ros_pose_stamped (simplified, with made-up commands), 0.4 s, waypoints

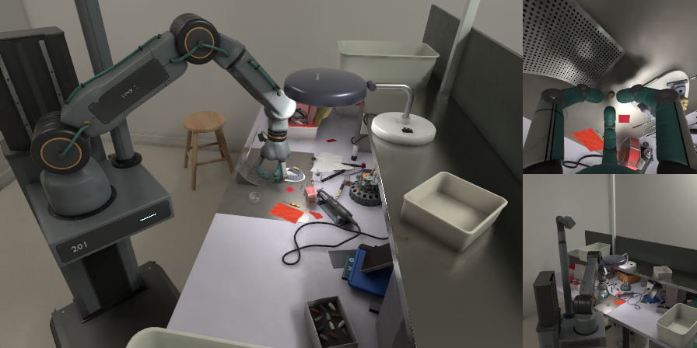R 200 537 16, 0 -7 -100, 60 80 -6, 21, tips 0 -19 133, 16 10 133, -16 9 132. Camera 903 -74 664, -65 52 -56, 62 78 0
pose: {position: {x: 0.2004, y: 0.5366, z: 0.0159}, orientation: {x: 0.318, y: 0.947, z: -0.035, w: 0.013}}
gripper: {position: 0.0212}
thumb: {thumb_x: 0.0000, thumb_y: -0.0188, thumb_z: 0.1328}
index: {index_x: 0.0161, index_y: 0.0097, index_z: 0.1330}
middle: {middle_x: -0.0159, middle_y: 0.0091, middle_z: 0.1325}

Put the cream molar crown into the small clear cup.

pose: {position: {x: 0.2002, y: 0.5371, z: 0.0012}, orientation: {x: 0.318, y: 0.947, z: -0.035, w: 0.013}}
gripper: {position: 0.0207}
thumb: {thumb_x: 0.0000, thumb_y: -0.0187, thumb_z: 0.1328}
index: {index_x: 0.0152, index_y: 0.0090, index_z: 0.1329}
middle: {middle_x: -0.0160, middle_y: 0.0091, middle_z: 0.1324}
